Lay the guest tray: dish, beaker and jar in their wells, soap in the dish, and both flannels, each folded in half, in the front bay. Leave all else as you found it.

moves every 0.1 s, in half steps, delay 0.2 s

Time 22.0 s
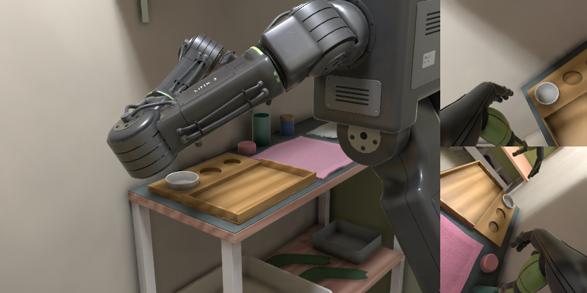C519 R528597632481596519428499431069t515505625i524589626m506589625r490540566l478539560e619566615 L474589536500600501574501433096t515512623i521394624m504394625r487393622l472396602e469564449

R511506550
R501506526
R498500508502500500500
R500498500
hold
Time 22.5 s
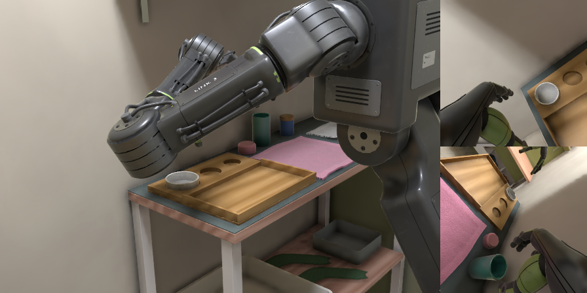C519 R531599644478595521430500428069t515505625i524589626m506589625r490540566l478539560e618564616 L474589536500600501574501433096t515512623i521394624m504394625r487393622l472396602e469564449

R502498498
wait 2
R500498496
R500498494
hold
R500498498
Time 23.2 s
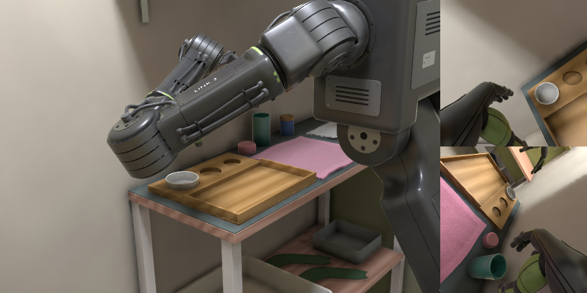C519 R531599644478595521430500428069t515505625i524589626m506589625r490540566l478539560e619564616 L474589536500600501574501433096t515512623i521394624m504394625r487393622l472396602e469564449

hold
R500500498
R498512502
R494526504
R492538506
R492546506
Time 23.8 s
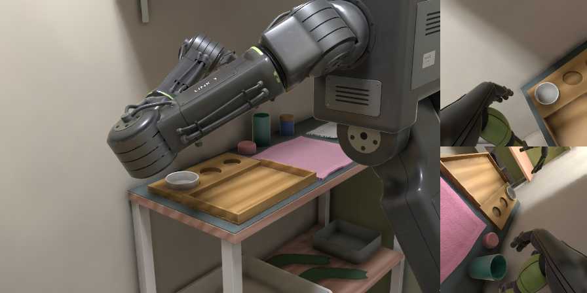C519 R530601644478595521430500429069t515505625i524589626m506589625r490540566l478539560e617565616 L474589536500600501574501433096t515512623i521394624m504394625r487393622l472396602e469564449

R494546504
R498542500
R500534498
R502528498
R502516498
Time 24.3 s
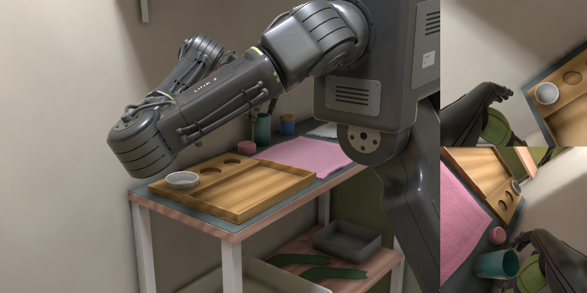C519 R529612646478595521430500428069t515505625i524589626m506589625r490540566l478539560e615569614 L474589536500600501574501433096t515512623i521394624m504394625r487393622l472396602e469564449

hold
R500498498
Rt500504500i500496500m500495500
hold
Rt500504500i500496500m500495500
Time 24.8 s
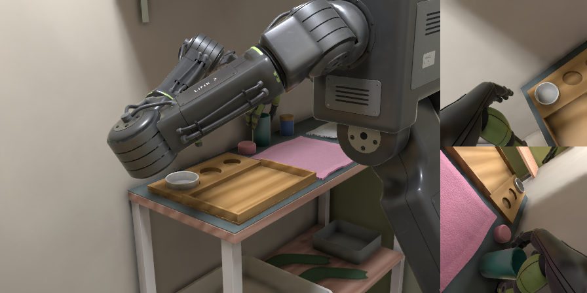C519 R529616646478595521430500428067t515506625i524588626m506588625r490540566l478539560e615570613 L474589536500600501574501433096t515512623i521394624m504394625r487393622l472396602e469564449

Rt500504500i500496500m500495500
Rt500504500i500496500m500495500
Rt500504500i500496500m500495500
Rt500504500i500495500m501495500
Rt500504500i500495500m501495500
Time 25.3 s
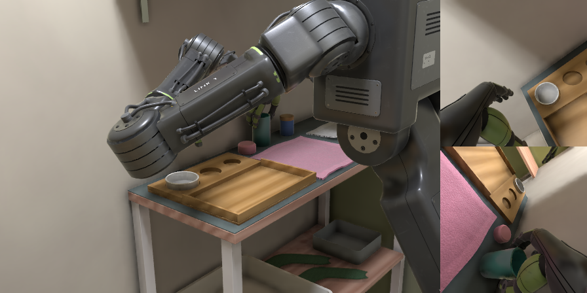C519 R529616646478595521430500428053t515512625i524581626m506580625r490540566l478539560e615570613 L474589536500600501574501433096t515512623i521394624m504394625r487393622l472396602e469564449

Rt500499500i500495500m500501500
Rt500505499i500498499m500498499r500500499l500500499
Rt500514498i499495499m500494498r500500497l500500497
Rt501523496i499492498m500490497l501500497
R502494498i499490499m500490498r500500497
R504482496t502522496i499488498m499488497r500500497l501501497
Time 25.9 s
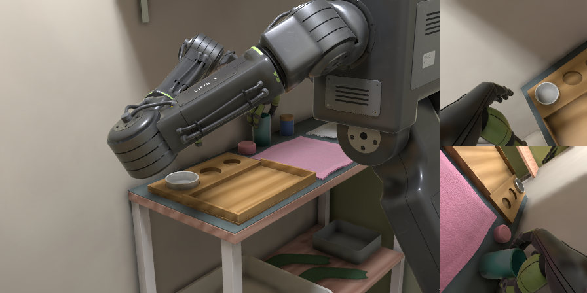C519 R529616646478595521430500428049t515514624i524579625m507578625r490540564l478539558e615570613 L474589536500600501574501433096t515512623i521394624m504394625r487393622l472396602e469564449

R506466492i499488499m499488498
R505442484r500500497
R502428470500502500500r500500497l500500498
R485440445500508500500
R464468422500510500500t501523496m500489497r500501497l500500498
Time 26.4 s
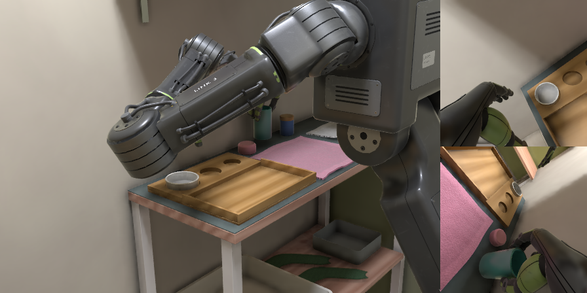C519 R529606642478595522430500429048t516514624i524578626m506577625r490540560l479540554e618567614 L474589536500600501574501433096t515512623i521394624m504394625r487393622l472396602e469564449

R451488408500512500500
R447496409500512500500
R447498409498512500500r500501499l500501499
R447496409498512500500
R449496409500512500500
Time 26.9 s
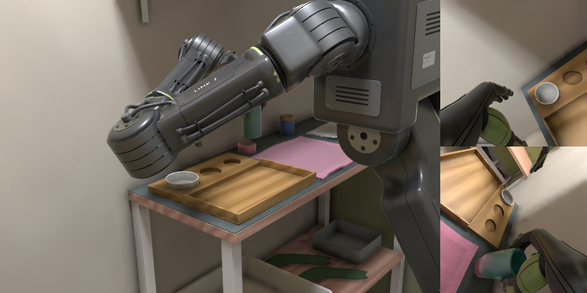C519 R517602620481595524422500437048t516514624i524578626m506577625r490541557l478540552e614571612 L474589536500600500574500433096t515512623i521394624m504394625r487393622l472396602e468564449

R449498407500512502500r499501499l500501499
R449498409500512502500
R449498409500512500500
R449496409500512500500
R451498414500512500500
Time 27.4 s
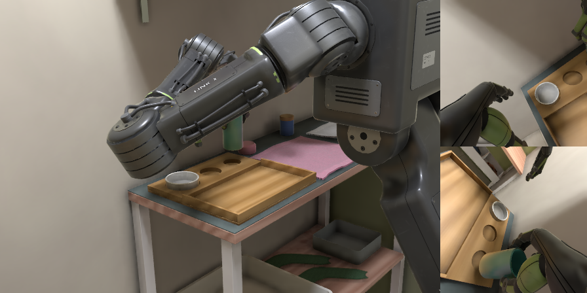C519 R503602596483595526416500446048t516514624i524578626m506577625r490542556l478542551e600578607 L474589535500600501574501433096t515512623i521394624m504394625r487393622l472396602e468564449

R454508428500510500500
R459518452500508500500
R473524479
R486524501500502502500
R496516508
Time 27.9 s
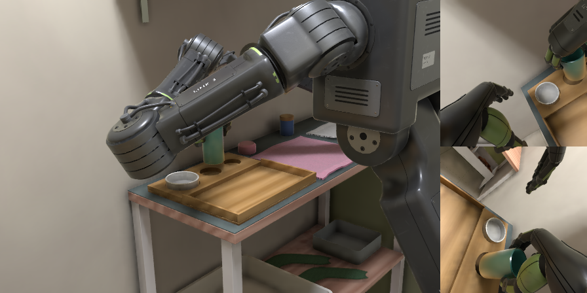C519 R491606580486595527412500453048t516514624i524578626m506577625r489542556l478542551e586582599 L473589535500600501574501433096t515512623i521394624m504394625r487393622l472396602e468564449

hold
hold
hold
hold
hold
hold
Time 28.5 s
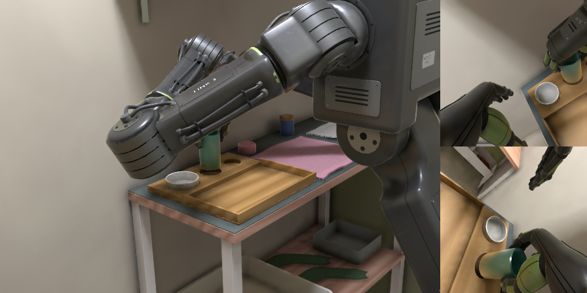C519 R490608581485595528411500454048t516514624i524578626m506577625r489542556l478542551e587583598 L474589535500600501574501433096t515512623i521394624m504394625r487393622l472396602e469564449

R504496502
hold
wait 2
R502506500498500500500
R502516500496500500500
R502520500
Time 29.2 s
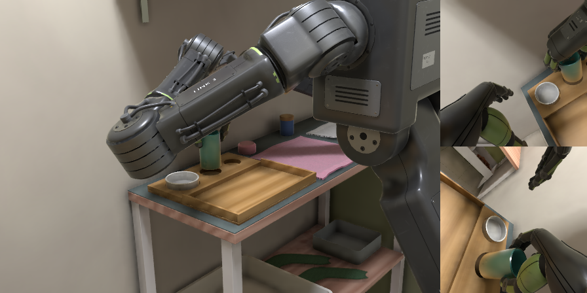C519 R490608581485595528411500454048t516514624i524578626m506577625r489542556l478542551e587583598 L474589535500600501574501433096t515512623i521394624m504394625r487393622l472396602e469564449

R502520500
R502518498t500523496i498489498m500489497r500501500
R502516498
hold
hold
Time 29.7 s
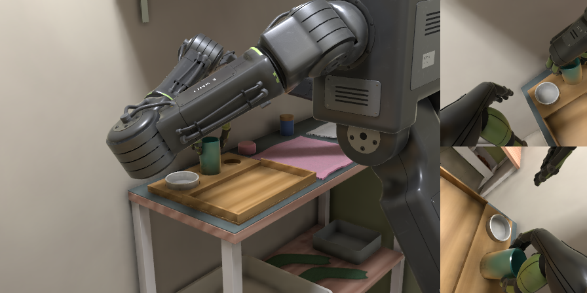C519 R490614581485596526411499454048t515514624i524578625m506577625r490543556l478542551e588585597 L474589535500600501574501433096t515512623i521394624m504394625r487393622l472396602e469564449

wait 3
R502500500t500512499i500495500m500494499
Rt501500500i500500501m500499500
Rt500498500i500502500m500502500
R504500502t500496500i500504500m500504500
Rt500494500i500508499m500508500r500499502l500499501
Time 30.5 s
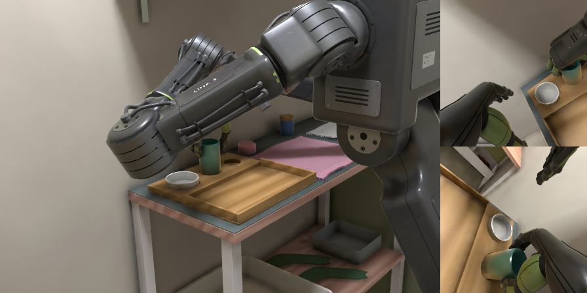C519 R490614581485595526411499454051t515512624i524579626m506578625r490543556l478542551e588585597 L474589535500600501574501433096t515512623i521394624m504394625r487393622l472396602e468564449

Rm500507500r500500504l501498505
Rt500498500i500504500r500498506l500499503
Rm500501500r500499503l501498506
R502490498r500497504
R504476498i500499500r500498503
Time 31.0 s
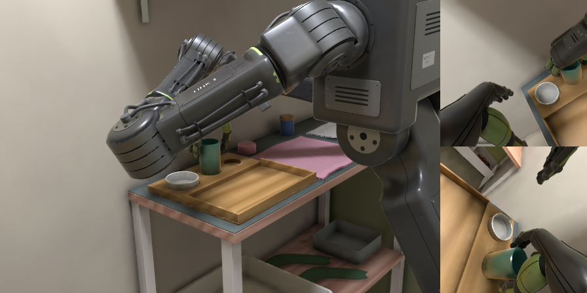C519 R490615581485595526411499454064t515507624i524586626m506586625r490541561l478540555e589585597 L474589535500600501574501433096t515512623i521394624m504394625r487393622l472396602e469564449

R506454498r500499503
R508432498r500500502l500500501
R526428507498496500500
R555446525498490498500r500501502
R573468548498488498500t501503500i500499500m500498500r500501501
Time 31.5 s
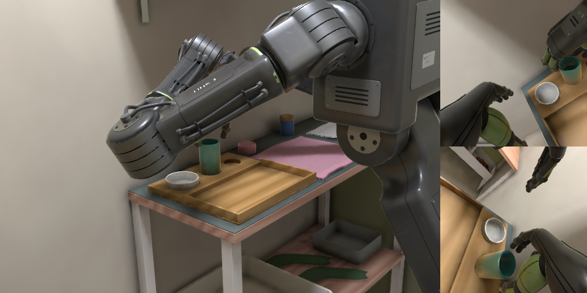C519 R492602581485596525412499453063t515508624i524586626m506586625r490540565l478539559e588581600 L473589535500600501574501433096t515512623i521394624m504394625r487393622l472396602e469564449

R574484568498490498500t501508500i500497500m500496500r500501499l501500499
R570494580498492498500t500503500i500499500m500499500r501500500l501500500
R565498585498492498500t500499500r500500501
R563498585500492498500r500500501l500500501
R563498585500492500500
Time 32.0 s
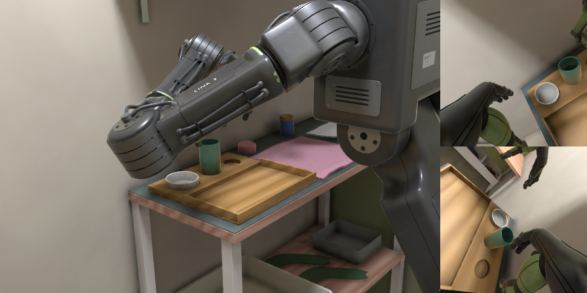C519 R510598599484596523417499445057t515512624i524584626m506584625r490540566l479539559e607575610 L474589536500600501574501433096t515512623i521394624m504394625r487393622l472396602e469564449

R563498585500492500500
R563498585498492498500
R563498585498492498500
R563498585500492498500
R563498585500492498500
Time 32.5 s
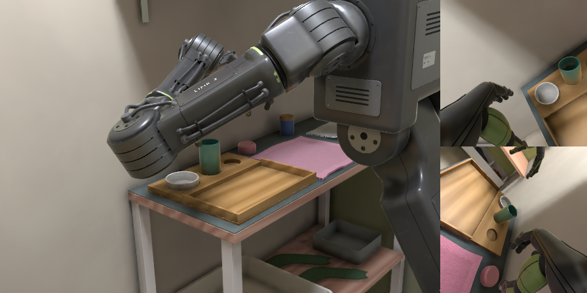C519 R527598622483596520421499439060t515510624i524584626m506584625r490540566l479539559e622568614 L474589536500600501574501433096t515512623i521394624m504394625r487393622l472396602e469564449

R561498585500492500500
R560498583500492500500
R562498583500492498500
R560498583500492498500
R561498585500492498500
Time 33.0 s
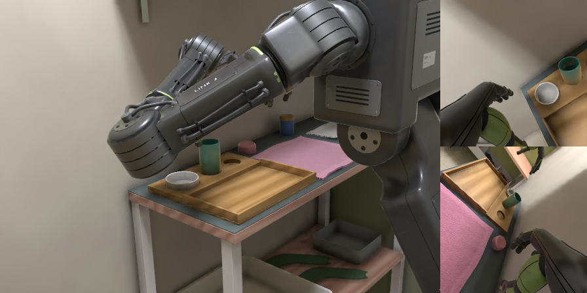C519 R544598645483597518426499433060t515510624i524584626m506584625r490540566l479539559e629563615 L474589536500600501574501433096t515512623i521394624m504394625r487393622l472396602e469564449

R550508581502494498500
R532524574502494500500
R513534553
R495532528
R491522511502500498500
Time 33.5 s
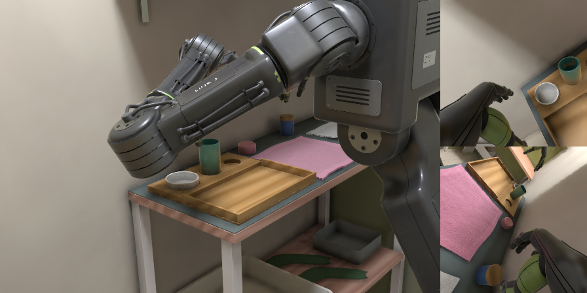C519 R555603666481597516430499429060t515510624i524584626m506584625r490540566l479539559e621559618 L474589536500600500574501433096t515512623i521394624m504394625r487393622l472396602e469564449

R494508500
R500500498
hold
hold
hold
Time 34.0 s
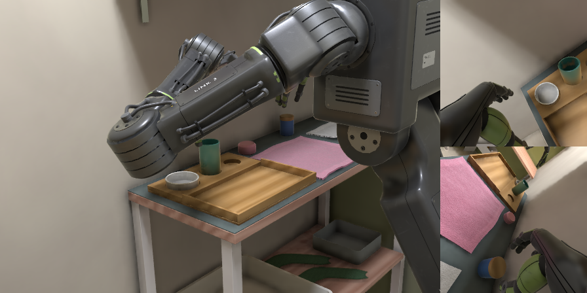C519 R553607667482597517430500429060t515510624i524584626m506584625r490540566l479539559e618560618 L474589536500600501574501433096t515512623i521394624m504394625r487393622l472396602e469564449

hold
R498496494
hold
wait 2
R498510502
R494526504
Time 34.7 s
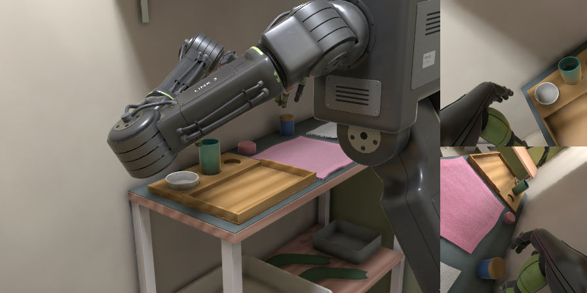C519 R553606667482597517430500429060t515510624i524584626m506584625r490540566l479539559e618560618 L474589536500600501574501433096t515512623i521394624m504394625r487393622l472396602e469564449

R490540505
R490546507
R494546504
R498540500
R502532498
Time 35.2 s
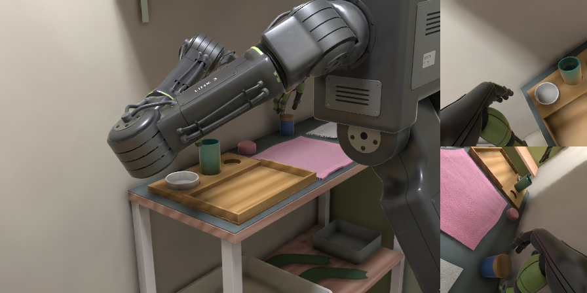C519 R551616669482597517430499429060t515510624i524584626m506584625r490540566l479539559e611562618 L474589536500600500574501433096t515512623i521394624m504394625r487393622l472396602e469564449

R500528498
R502514498
R500502496
hold
Rt500505500i500495500m500495500
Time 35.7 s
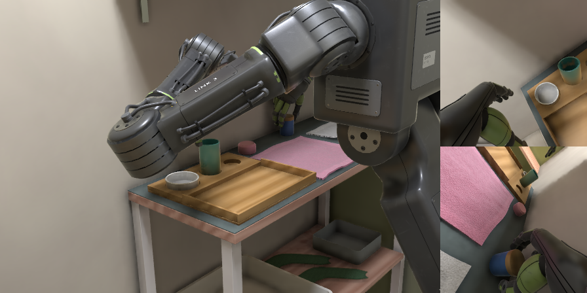C519 R551624669482597517430500428060t515510624i524584626m506584625r490540566l479539559e608563617 L474589536500600501574501433096t515512623i521394624m504394625r487393622l472396602e469564449

hold
Rt500505500i500495500m500495500
Rt500504500i500495500m500495500
Rt500504500i500495500m500495500
Rt500504500i500495500m500495500
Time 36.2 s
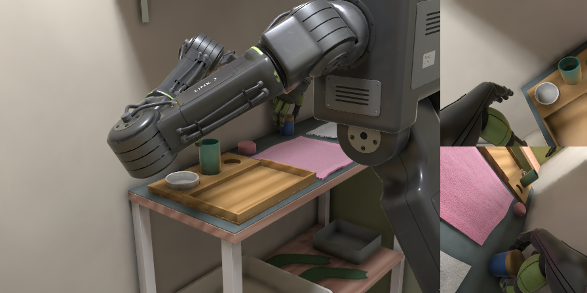C519 R551624669482597517430500428049t515515624i524579626m506578625r490540566l479539559e608563617 L474589536500600501574501433096t515512623i521394624m504394625r487393622l472396602e469564449

Rt500504500i500494500m500495500
Rt500504500i500499500m500495500
Rt500499500m500498500
Rt501508499i499496499m500497499r500500499l500500499
Rt501516497i499491498m500494497r500500497l501500498
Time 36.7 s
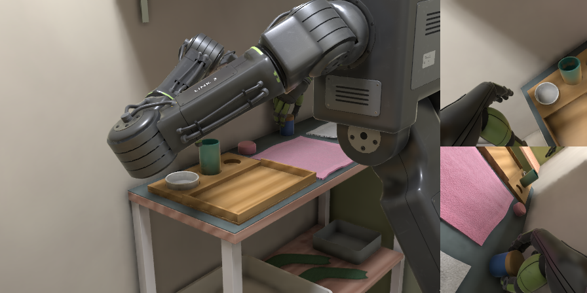C519 R551624669482597517430500428042t515517625i524575626m506573626r490540566l479539559e608563617 L474589536500600501574501433096t515512623i521394624m504394625r487393622l472396602e469564449

Rt501520496i499490498m500492497l501500497
R502494498r500500497
R504482496t501520496i499489498m500491498r500500497l501500497
R506466492r500500497
R507442484500502500500r500500497l500501498
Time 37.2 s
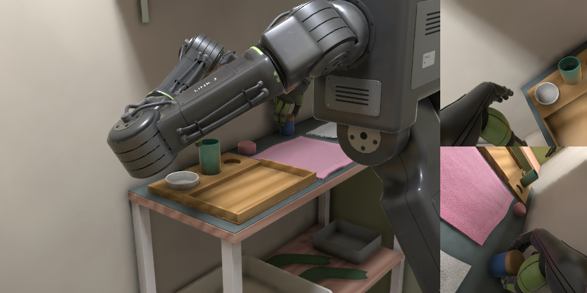C519 R551623669482597517430500428039t515519624i524573625m506572625r490540562l479539556e609563617 L474589536500600500574501433096t515512623i521394624m504394625r487393622l472396602e469564449

R503426472500506500500t502522495i499488498m500490497r500500497l500500498e556492501
R483440447500518500500l500500498
R462466422498528500500r500501497l500501498
R447486411498532500500
R443492407498534500500
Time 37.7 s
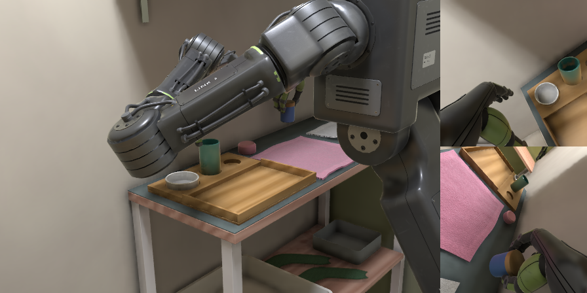C519 R548609659485597519422500438038t515519624i525573626m506572625r490540558l479539553e624564615 L474589536500600501574501433096t515512623i521394624m504394625r487393622l472396602e469564449

R443496409498536500500
R443496411500534502500r499501499l500501499
R443496409500534502500
R445498409498536500500
R445498411498536500500r500502499
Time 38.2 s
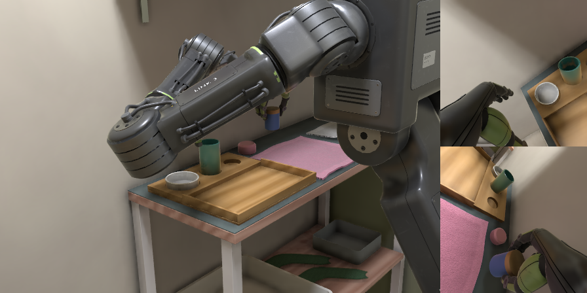C519 R533609635492597523406500465038t515519624i525573626m506572625r490542557l478541551e629570611 L474589536500600500574501433096t515512623i521394624m504394625r487393622l472396602e469564449

R445498411498534500500
R445498411500534500500
R443496413500536500500
R443496415500536502500
R445498417500534502500
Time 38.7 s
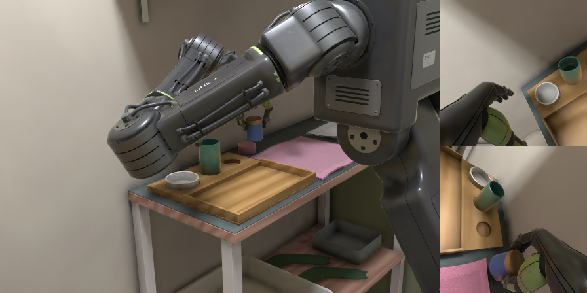C519 R518609612499597524400500497038t515519624i525573626m506572625r490543556l478541551e615580606 L474589536500600501574501433096t515512623i521394624m504394625r487393622l472396602e469564449

R450506429500530500500
R455514450500524500500
R469522480500514500500
R484524501
R496516508
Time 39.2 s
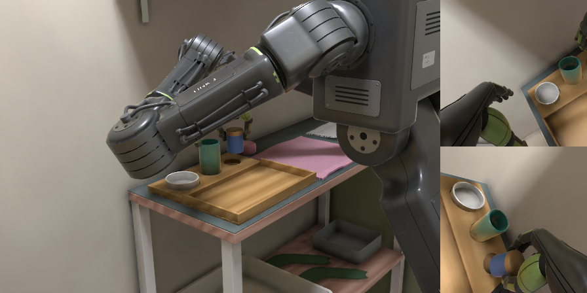C519 R506611596505597523402500521038t515519624i525573626m506572625r490543556l478541551e599588597 L473589535500600501574501433096t515512623i521394624m504394625r487393622l472396602e469564449

hold
R502498500
hold
R502498500
R504506500500500502500
R504516502500500504500t503522495
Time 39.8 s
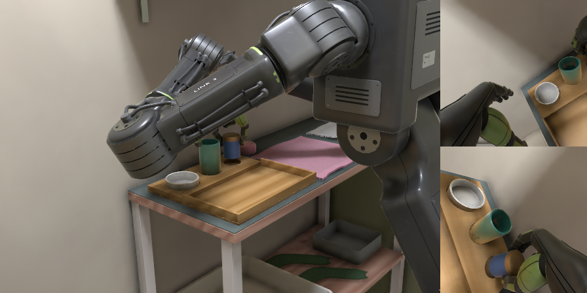C519 R504614597505597523402500521038t515519624i525573626m506572625r490543556l478541551e597589595 L474589535500600501574501433096t515512623i521394624m504394625r487393622l472396602e469564449

R504520502
R504520500500500502500
R502518500
R502516500
hold
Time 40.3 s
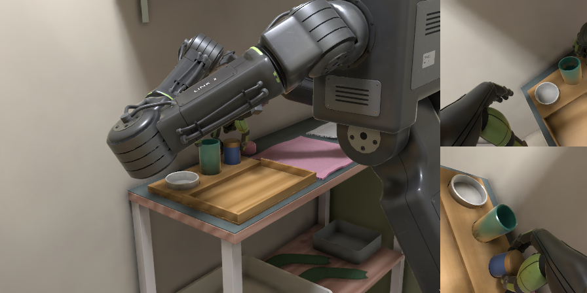C519 R505620597503597523402498521038t516519624i525573626m506572625r490543556l478541551e600590594 L474589535500600501574501433096t515512623i521394624m504394625r487393622l472396602e469564449

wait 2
R502498500
Rt501517497i498491498m500493498
Rt500506499i499497499m500497499
Rt500499500i500501500m500501500
Rt500497500i501503500m500503500
Rt500495500i500505500m500505500
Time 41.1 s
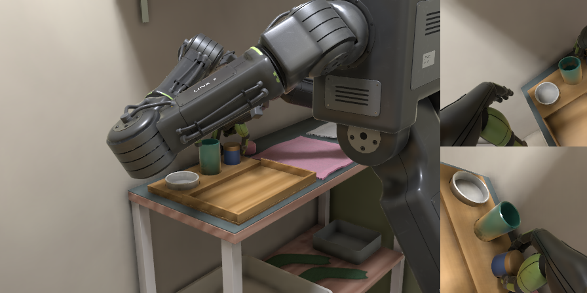C519 R505621597503597523402498521040t516518624i524573625m506572625r490543556l478541551e600591593 L474589535500600501574501433096t515512623i521394624m504394625r487393622l472396602e469564449

Rt500493500i500509500m500510500r500498503l500500503
Rt499496500i499506500m500507500r500499503l500499503
Ri499503500m500504500r500498506l501498506
R502496498r500499503l500499504
R502486498t500501500i500499500l500500503
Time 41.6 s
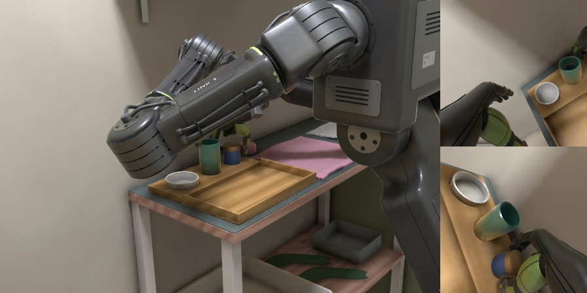C519 R505621597503597523402498521055t516512625i524582626m506581625r490542558l478541553e600591593 L474589535500600501574501433096t515512623i521394624m504394625r487393622l472396602e469564449

R504470498r500498503l500500502
R506448498
R510430495r500499503
R520418491498496500500r500500502l501500501
R530418494498490500500t500494500i500506500m500506500
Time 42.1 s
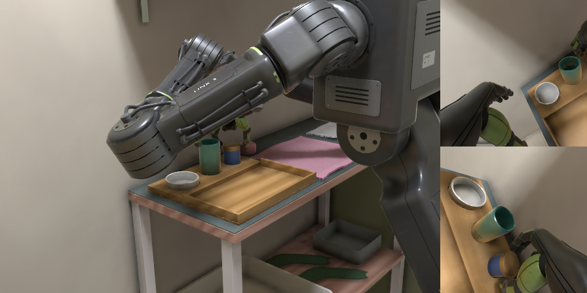C519 R505615597503597523402498521054t515512624i524581626m506582625r490539564l478540558e599590594 L474589535500600501574501433096t515512623i521394624m504394625r487393622l472396602e469564449

R540438528498484498500t500493500r500501501
R547464564496480498500t500494500r500501501l500499501
R547486586496480498500i500502500
R543500592496480498500
R535516590496482498500
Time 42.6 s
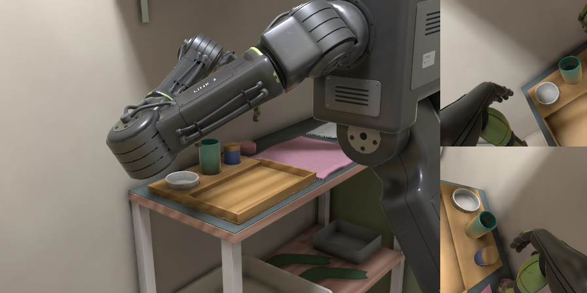C519 R513598602501598522401498511065t515507625i524587626m506587625r490540566l479540559e603583603 L474589535500600501574501433096t515512623i521394624m504394625r487393622l472396602e469564449

R524534581498486500500
R507554558500490500500
R494564530500496500500
R491556513
R492536506
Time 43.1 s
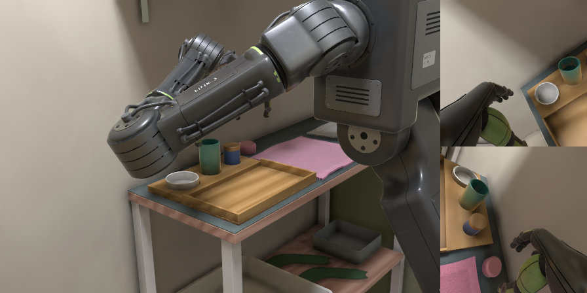C519 R520607625499598519400500495067t515506625i524587626m506588625r490540566l479539560e615579607 L474589536500600501574501433096t515512623i521394624m504394625r487393622l472396602e469564449

R496516502
hold
hold
R502498498
hold
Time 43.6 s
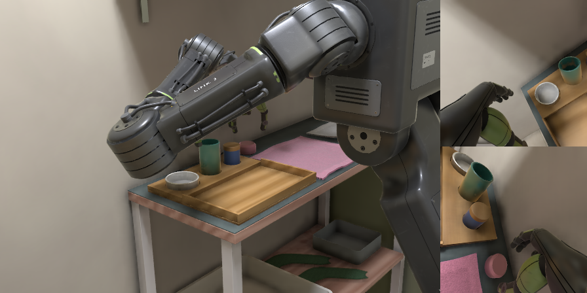C519 R518614626499598519400500496067t515506625i524587626m506588625r490540566l479539560e615580606 L474589535500600501574501433096t515512623i521394624m504394625r487393622l472396602e469564449

hold
R498512502
R496528504
R494540506
R494544506
R496540504
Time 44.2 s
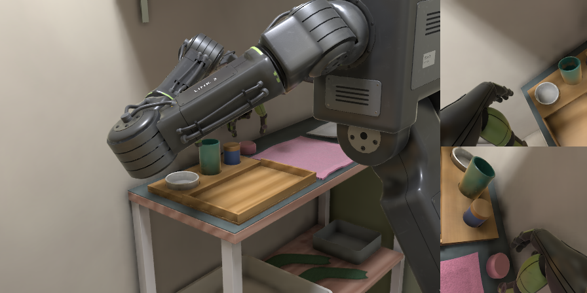C519 R517620627499598519400500496067t515506625i524587626m506588625r490540566l479539560e614582604 L474589535500600501574501433096t515512623i521394624m504394625r487393622l472396602e469564449

R498532500
R502516498
R502504498
R502498500
Rt500505500i500496500m500495500
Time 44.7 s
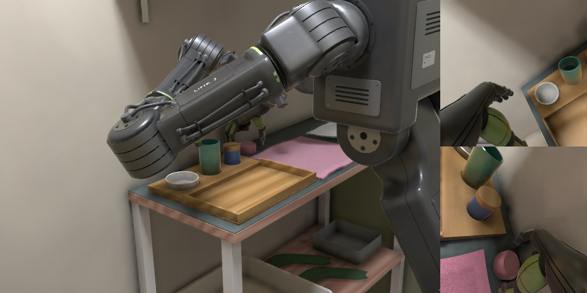C519 R516627627499598519400500496067t515506625i524587626m506588625r490540566l479539560e613584603 L474589535500600501574501433096t515512623i521394624m504394625r487393622l472396602e469564449

hold
Ri500496500m500495500
Rt500504500i500496500m500495500
Rt500504500i500495500m500495500
Rt500504500i500495500m500495500
Rt500504500i500495500m500495500
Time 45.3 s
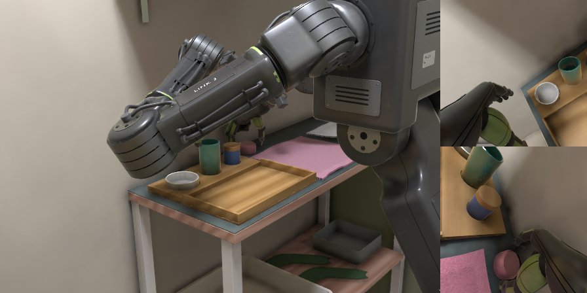C519 R516627627499598519400500496055t515511625i524582626m506581625r490540566l479539560e613584603 L474589536500600501574501433096t515512623i521394624m504394625r487393622l472396602e469564449

Rt500504500i500495500m500495500
Rt500501500i500499500m500499500
Rt500509499i499496499m500497499r500500499l500500499
Rt501518497i499493498m500493497r500500497l501500497
Rt501523496i499490498m500490497
R502494498r500500497l501501497 L500498496
